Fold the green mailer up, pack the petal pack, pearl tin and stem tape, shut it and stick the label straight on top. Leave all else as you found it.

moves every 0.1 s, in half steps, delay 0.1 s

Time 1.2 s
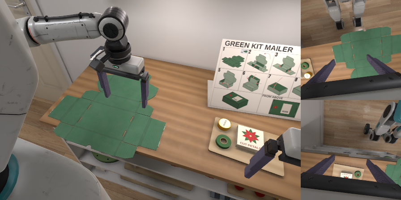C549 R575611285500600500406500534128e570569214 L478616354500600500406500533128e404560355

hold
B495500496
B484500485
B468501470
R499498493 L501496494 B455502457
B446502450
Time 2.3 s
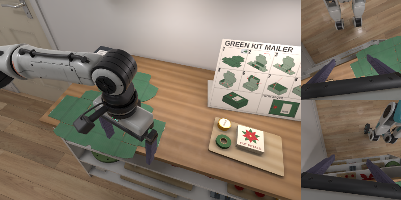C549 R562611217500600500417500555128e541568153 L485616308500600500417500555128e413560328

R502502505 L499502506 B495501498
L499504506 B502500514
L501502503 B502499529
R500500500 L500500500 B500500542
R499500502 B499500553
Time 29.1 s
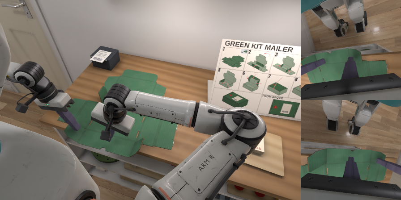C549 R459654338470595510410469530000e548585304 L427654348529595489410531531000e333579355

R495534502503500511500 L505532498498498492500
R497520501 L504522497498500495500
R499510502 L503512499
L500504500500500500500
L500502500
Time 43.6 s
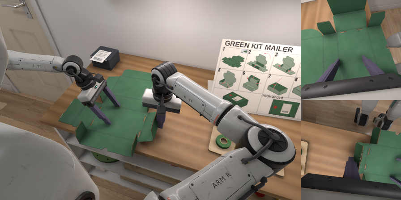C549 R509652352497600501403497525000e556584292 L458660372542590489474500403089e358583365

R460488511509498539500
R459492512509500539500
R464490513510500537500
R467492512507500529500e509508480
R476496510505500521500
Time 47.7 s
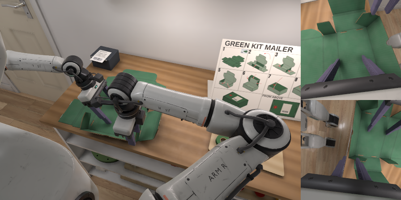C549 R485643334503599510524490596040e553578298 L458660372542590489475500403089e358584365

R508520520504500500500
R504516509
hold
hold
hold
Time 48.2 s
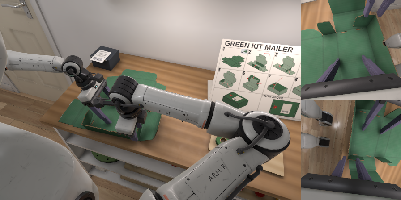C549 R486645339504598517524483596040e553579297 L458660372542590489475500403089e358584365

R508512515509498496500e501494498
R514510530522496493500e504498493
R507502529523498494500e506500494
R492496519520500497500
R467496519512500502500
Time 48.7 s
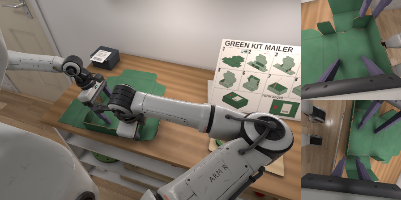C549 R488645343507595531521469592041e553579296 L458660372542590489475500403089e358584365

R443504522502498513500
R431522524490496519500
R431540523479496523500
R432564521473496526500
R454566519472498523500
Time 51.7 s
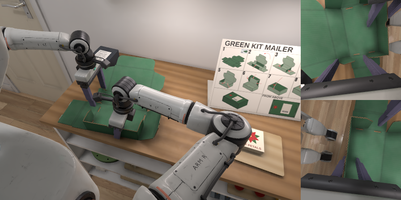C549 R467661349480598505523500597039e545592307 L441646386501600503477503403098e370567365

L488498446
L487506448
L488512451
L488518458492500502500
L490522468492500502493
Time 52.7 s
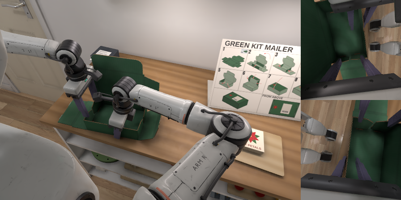C549 R467661349480598505523500597039e544592307 L437645369500600501476501403074e364565364

hold
hold
R504474500496500500509 L500518509
R510426498497498501500
R521392500504488502500
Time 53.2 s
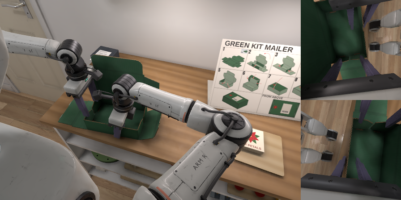C549 R467656349480598504523501597040e544591307 L437646370500600500476500403072e364565364

R537392495509474500500e526444473 Le499506502
R565406496516454499500
R593422495521438500500
R613446492524430501500
R624468489525430500500
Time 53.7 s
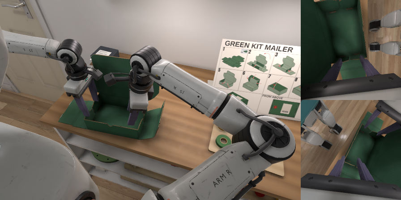C549 R484630348476597510484486598048e554580295 L438646370500600500476500403072e364565364

R632488486526430498500
R630500485528430499500
R613514487527430501500
R586532491526428498500
R547564498526428498500e505518460
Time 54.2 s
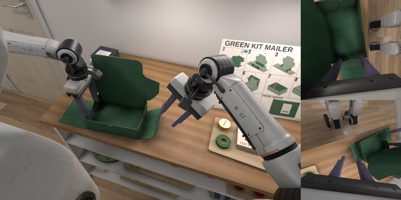C549 R517629344466593516430464561048e566584267 L438646370500600500476500403072e364565364

R512592502526434498500e502520474
R486596506519454499500
R468582508510476498500
R453546511506492506500
R448512513506500514500
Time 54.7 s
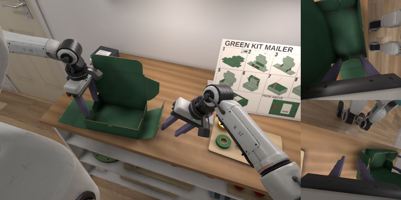C549 R516650344459590516412457519048e566590262 L438646370500600500476500403072e364565364

R448492513508500523500
R449488511507500529500
R448490513505500530500
R446492512505500525500
R446492512
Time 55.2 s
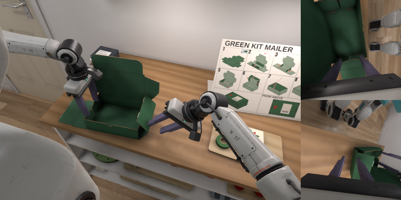C549 R502648347440577522424436516048e566594262 L438646370500600500476500403072e364565364

R449492511500500500500
R451496510496500491500
R456498511495500484500
R456500511496500478500e489488555
R457506509496502473500e484484564
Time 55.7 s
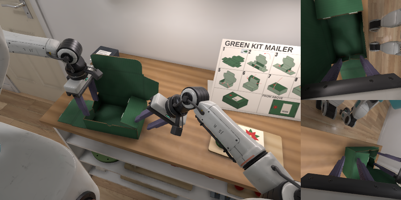C549 R490645350444580521421441517048e564595269 L437645370500600500476500403072e364565364

R470516505500504462500e485480562
R487522502504506454500 Le502506501
R498514504503506470500
R501506503501502489500
R504504502
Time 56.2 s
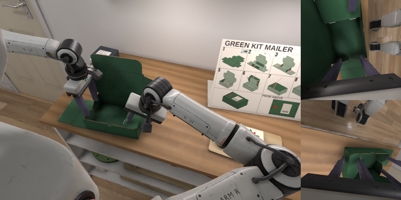C549 R485648351470593524408466520048e560589284 L437645370500600501476501403072e364564364

hold
R501502503
R500508504500502491500
R499520506503504468500
R498528508505504453500
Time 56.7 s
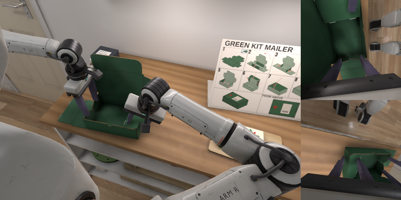C549 R485649351476594525407471520048e560589285 L437646370500600501476501403072e364564364

R501530507502502454500
R505528503502502462482
R514518499499502477500
R518508496498500487460
R522504496498500495460
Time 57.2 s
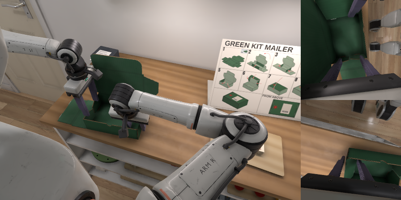C549 R486655352508596526402502522049e549587302 L437646370500600500476500403072e364564364

R517504498500500500460
R514506499498500499473
R506510501
R504512500
R504512502
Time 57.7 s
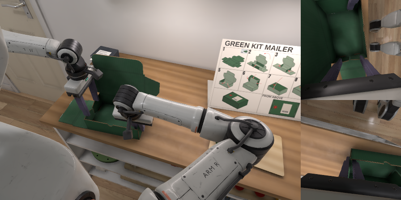C549 R489656351508596527402502522012e551587300 L438645370500600500477500403072e364564364

R502512501
hold
hold
hold
hold
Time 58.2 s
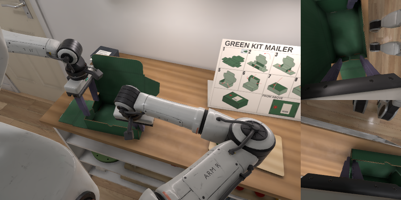C549 R489656351507596527402501521009e552587299 L438646370500600500477500403072e364564364

R499510502498500495507 L496512498500504500497
L498486492503524495500
L505458482506548489500
R500510500 L530452473509570482500
L557470465510584481497
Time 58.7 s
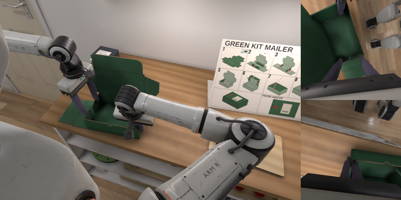C549 R489656351507596527402501521009e552588299 L439640367506600503453506412069e361563363

R500510500497500496507 L582488473513588480500e526510507
L600494487511588479497e544516510
L608498505511588479500
L612502514511588479497
L615504513511584479500
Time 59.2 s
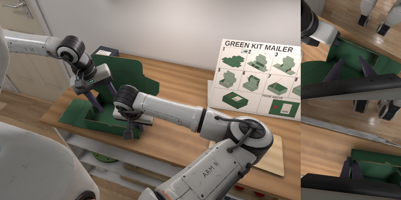C549 R489656351508596527402503521009e551587300 L463637364528596500407527476060e368567365

L613504508510576481497
L604508501507546486500
L589514495503514495497
L555528495
L521542500501498498497
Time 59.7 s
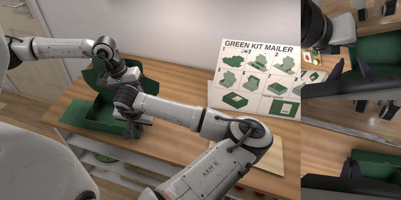C549 R489656351508596527402503521009e551587300 L491639364536593491409537521054e390576365

R500512500 L500542504
R500514500 L494534503501500498497
R500516500 L492532502
R500518500 L494528503500500500497
L496518503
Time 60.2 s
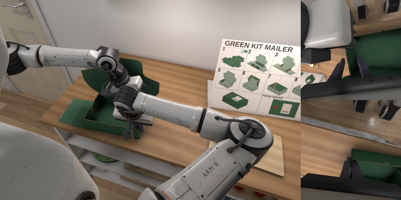C549 R489656351508596527402503521009e551587300 L490649364537593492410538521045e391581365

L499506502500498500497
hold
L499500502500500500497
hold
L499502502499500502497
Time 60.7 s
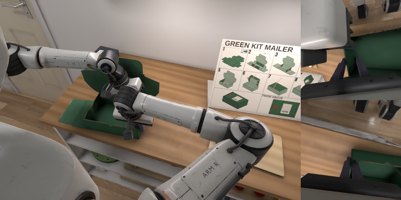C549 R489656351508596527402502521009e551588300 L490650364537593492410538520039e390582365

Le503494499
L499502502500500500497
hold
L499502502500500500497
hold
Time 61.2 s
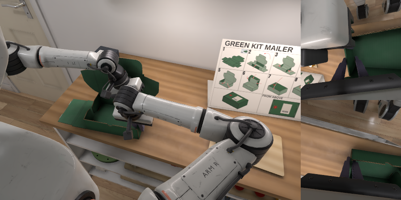C549 R489656351508596527402502521009e551588300 L490650364537592492410538520032e391581365

L496504503499500502497
hold
L496504503501500503497
hold
L495506502499502502497
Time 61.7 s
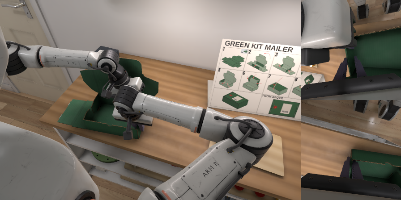C549 R489656351508596527402502521009e551588300 L491649364537593492410538520027e391581365

hold
L494506503501500503497
hold
L492506502501500503497
hold
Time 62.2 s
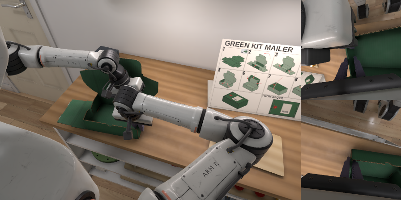C549 R489656351508596527402502520009e551588300 L491649364537592492410538520021e391581365

L492508502499500502497
hold
L491508504500500504497
hold
L491508504501502503497
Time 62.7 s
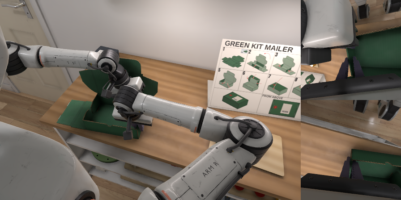C549 R488656352507596527402502520009e551588300 L491649364538592492410538520018e391581365

hold
L489510503500500504497
hold
L489510503500500504526
hold
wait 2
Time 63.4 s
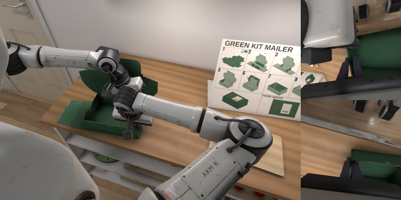C549 R488656352507596527402502520009e551588300 L491649364538592492410539520016e391581365

hold
hold
hold
hold
L499492502
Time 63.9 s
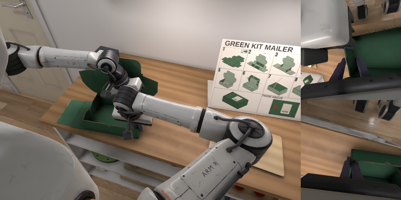C549 R488656352508596527402502520009e551588300 L490650364536593492409537520042e391581365

L491476504
L486464504
L486462506
L488470505
L495486502
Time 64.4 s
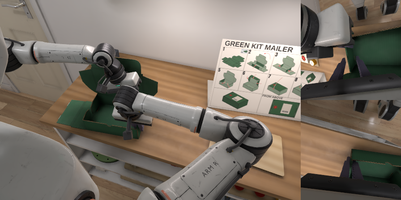C549 R488656352507596527402502520009e551588300 L487643365536593492409537520042e388578365

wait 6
L502502501
hold
hold
L502502501500500500460
L500502500500500500460
L500502500500500500460
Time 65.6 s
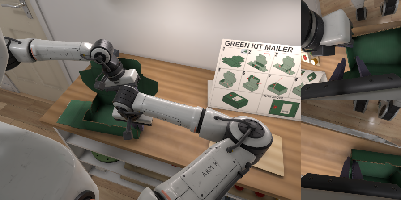C549 R488656352508596527402502520009e551588300 L487641365536593492409537520042e387577365

hold
hold
L502500501500500500474
hold
hold
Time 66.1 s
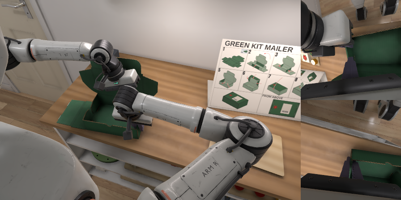C549 R488656352508596527402502520009e551588300 L486641365536593492409537520000e387577365

L502502501
L517502498
L532504495
L528512494
L513520498
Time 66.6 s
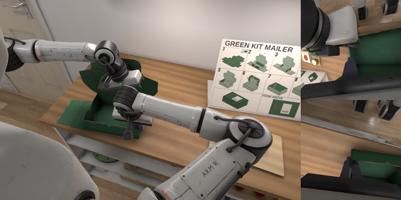C549 R488656352507596527402502520009e551588300 L491642364536593492409537520000e391577365

L502526501
L496532503
L492544502
L489552503
L489554503
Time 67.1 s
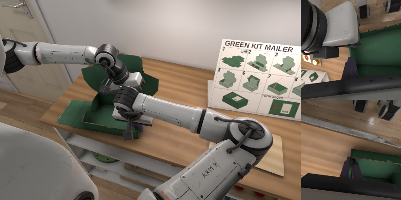C549 R488657352507596527402502520009e551588300 L491644364539592492411540520000e391579365

hold
hold
hold
hold
hold
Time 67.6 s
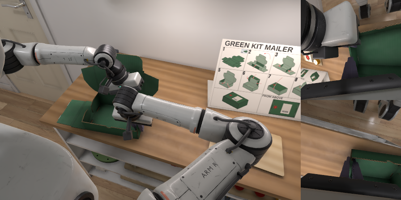C549 R488657352508596527402502520009e551588300 L491644364540591492411541520000e390580365

R504512497
R501512498
hold
R498512499
R499512497498502499507
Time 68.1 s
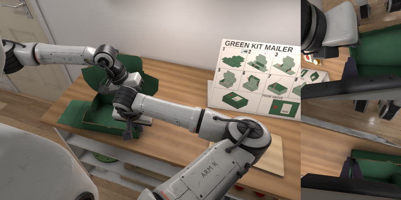C549 R488657351508596527402503521010e551588300 L491644364540591492411541520000e390580365

hold
hold
hold
hold
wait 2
R498512499496502498514 L492534502
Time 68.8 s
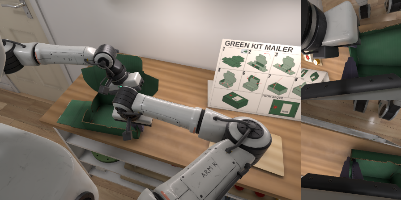C549 R488657351508596527402502521010e551588300 L491644364540591492411541520000e390580365

L494516503
L494498503
L495484502
R500500500 L500484500
L500492500
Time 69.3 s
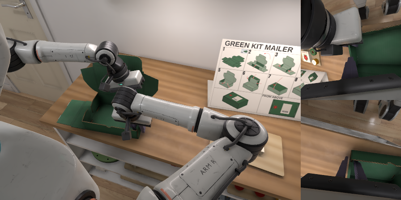C549 R488658351509596526402503521024e550589301 L490641364537593492410538520000e391578365

L500498500
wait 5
R500502500
hold
hold
L460486499e460484506
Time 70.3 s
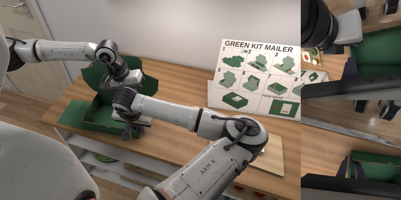C549 R488658351509596526402503521024e550588301 L491641364536593492409537520000e391577365

L420472498e425474510
L398472505502500505500
L392484511501500512500
L390494516501500516500
R499494497 L387500517502500517500
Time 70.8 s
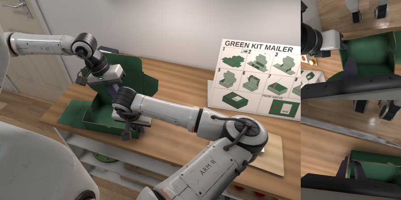C549 R488658351509596526402503521024e550589301 L471636365533594493408534520000e373572366

R497462489 L387502517502498517500
R492428480 L386502519501498516500e424490485
R491412475 L386502519501500514500e424492480
R489414483500500500476 L388504520503500515500e428496478
R474436520 L390516519502498517500e435500477
